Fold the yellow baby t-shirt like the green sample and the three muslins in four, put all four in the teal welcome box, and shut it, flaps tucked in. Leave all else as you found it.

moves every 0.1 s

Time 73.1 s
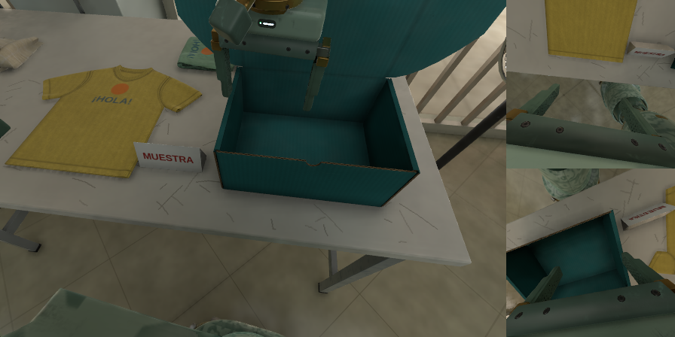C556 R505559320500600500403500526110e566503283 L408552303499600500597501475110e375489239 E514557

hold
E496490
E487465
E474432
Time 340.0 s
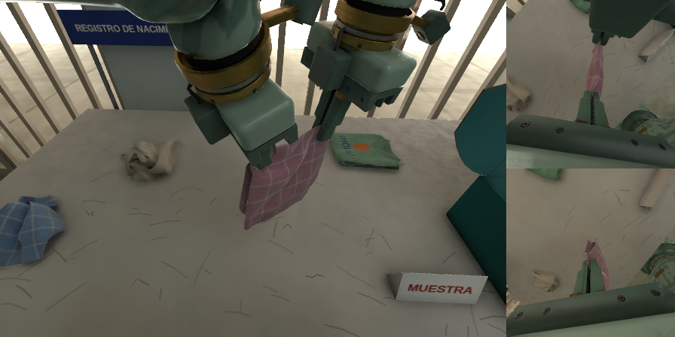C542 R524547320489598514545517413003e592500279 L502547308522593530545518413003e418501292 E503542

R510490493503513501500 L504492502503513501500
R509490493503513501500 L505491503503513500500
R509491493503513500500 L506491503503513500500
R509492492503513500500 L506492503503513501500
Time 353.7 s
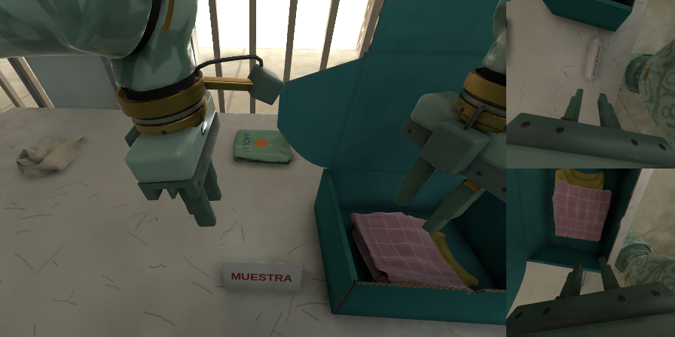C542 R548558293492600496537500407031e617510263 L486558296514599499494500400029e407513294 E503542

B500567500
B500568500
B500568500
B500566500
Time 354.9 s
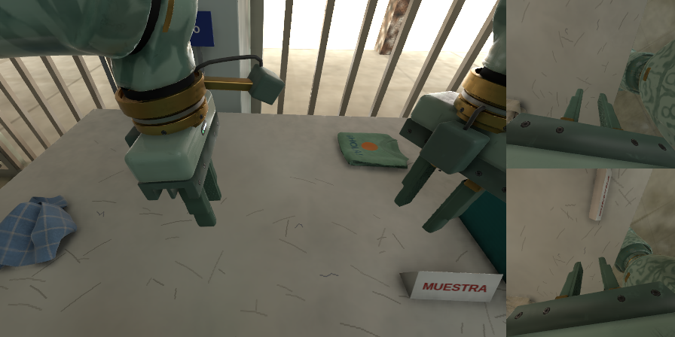C542 R549558293492600496537500407031e617510263 L486558296514599499494500400029e407513294 E503542

B500523501
B500516500
B500508500
hold
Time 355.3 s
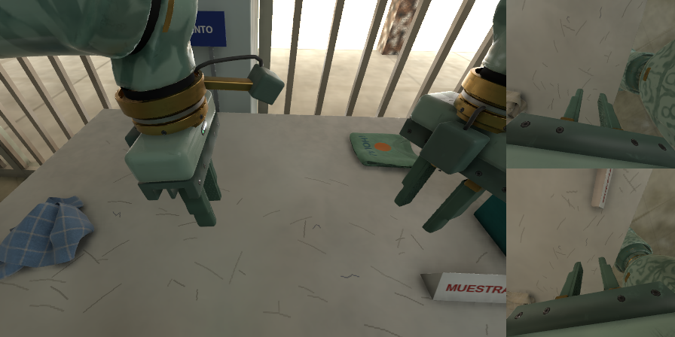C542 R549558293492600496537500407031e617510263 L486558296514599499494500400029e407513294 E503542

hold
hold
hold
E502500
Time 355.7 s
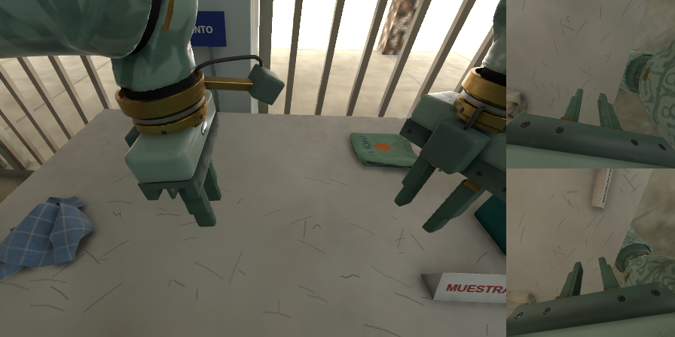C542 R548558293492600496537500407031e617510263 L486558296514599499494500400029e407513294 E503542

E519500
E549500
E580500
E600500
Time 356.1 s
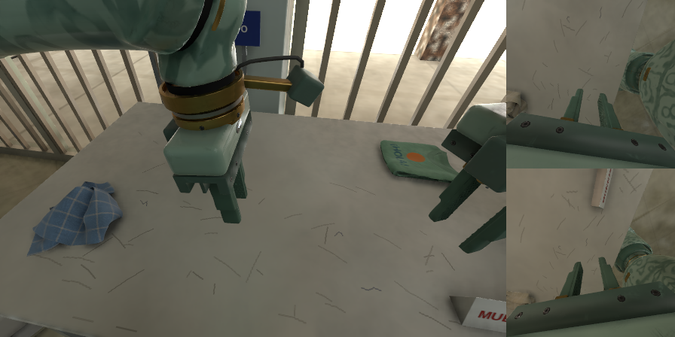C542 R558558284491600498521500402031e621510243 L497558298513599497478500402029e419513308 E512542

E600500
E579500
hold
hold
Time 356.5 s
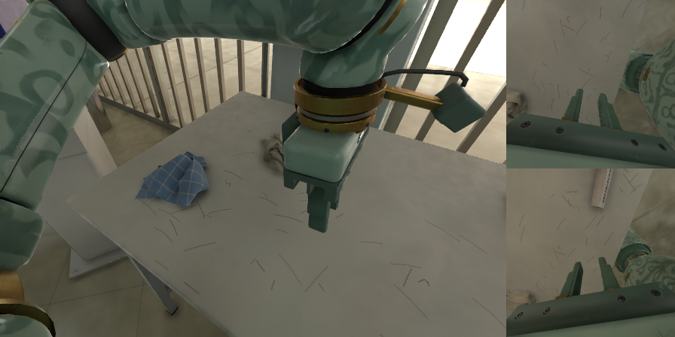C542 R574558259491600501485500401031e618510198 L522558293512599493444500417029e452513331 E533542

hold
hold
hold
hold
hold
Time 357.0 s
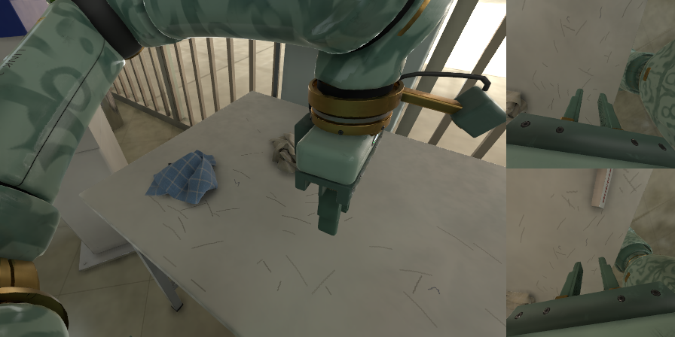C542 R575558257491600501482500402031e617510195 L523558293511599492442500418029e455513332 E535542

R500500500500497499500 L492501506500499500500
R501500501500493498500 L484503513500498501500
R501500503501489497500 L476506520500496501500
R502500503501486497503 L471507524501495501500
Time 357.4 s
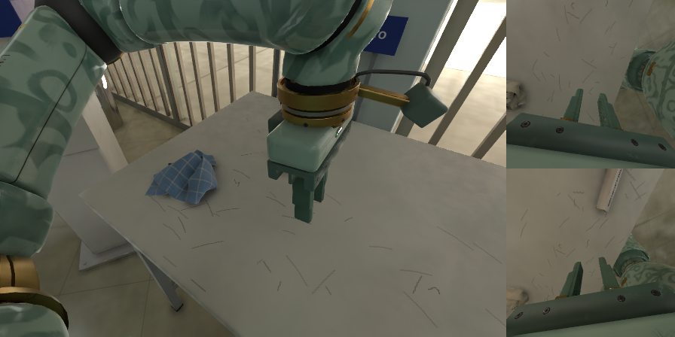C542 R576558258494600501495501400031e617509196 L516560300511599493446500416029e447515334 E535542

R503500502501485497500 L468507525501495501500
R503500503501485497500 L468508524501496501500
R503500503501486496500 L469509523501496502500
R503500503500486496503 L469509523501495502500
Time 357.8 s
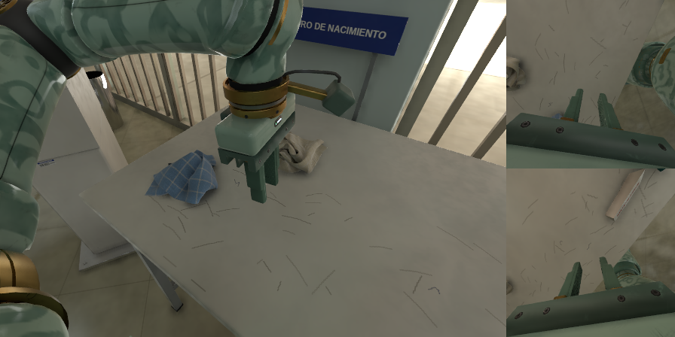C542 R577558259499600502517502402037e616508197 L502564311510599495452500412029e430520333 E535542

R503500503500485497500 L469509523500495502500
R503500503501485497500 L470510522500495502500
R503501503501486496500 L470510521501495501500
R502501503501486496503 L470510521501495501497
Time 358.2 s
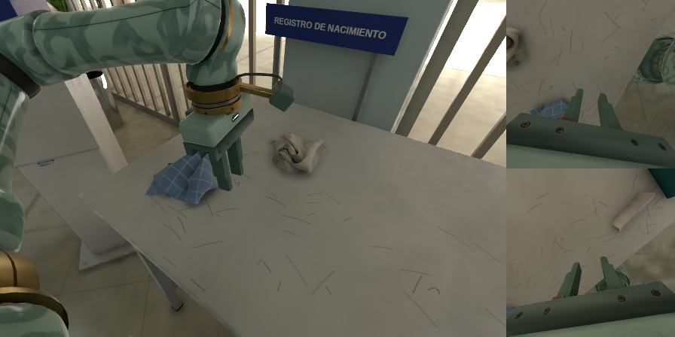C542 R579559261503600502539501408040e615507199 L488568320509600496459500409028e415526330 E535542

R502500504501485497500 L471510521501495502500
R503500504501485497500 L472511520501495502500
R503500504502485497500 L472511519501495502500
R502500504503485496500 L471511519501495502500
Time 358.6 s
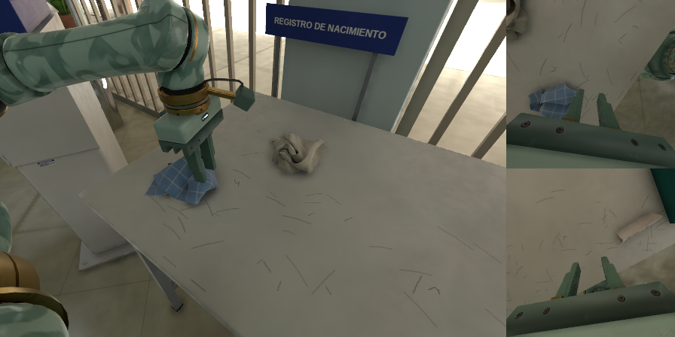C542 R580559263507600506559501419040e615506199 L476573329506600497466500406026e403531324 E535542

R503500503504485496500 L472511518501495501500
R503501503505485497500 L472512517501495501500
R503501504505484497500 L471513515501495502500
R503500504505484497500 L471513514501495502500
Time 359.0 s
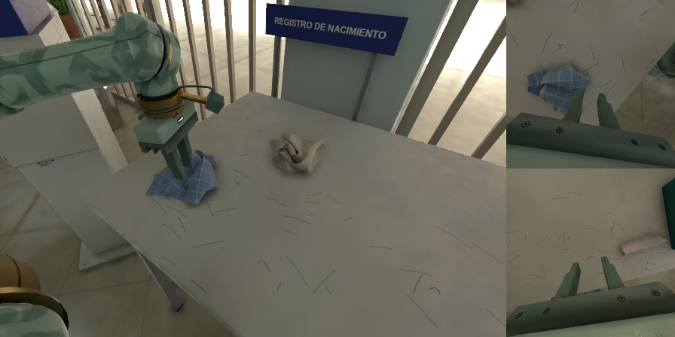C542 R581560264510598515577502436040e616507197 L463579337505600498473500404026e394536317 E535542

R503500504505485497500 L471514514500494502500
R503500504505485497500e500500492 L471514513500494502500
R503500504505484496500e500500492 L471514511501495502500
R503500504505484496500 L471515510501495502500
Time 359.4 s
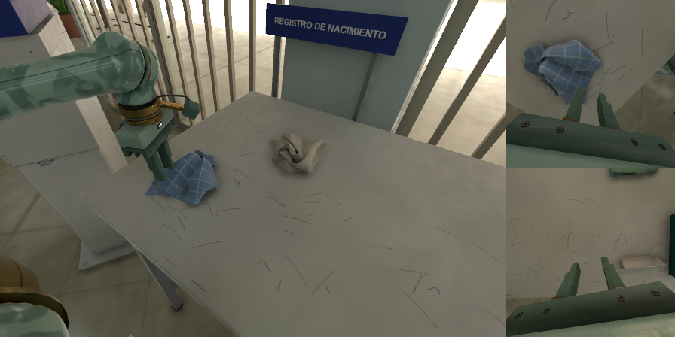C542 R583560266510596525590502456040e617508193 L450586342502600499481499402026e387538310 E535542

R503501504505485497500 L471515510501495501500
R503501504504485497500 L473515509501495501500
R503500504503488498500 L479512507500496501500
R502500502503492499500 L485508504500497501500
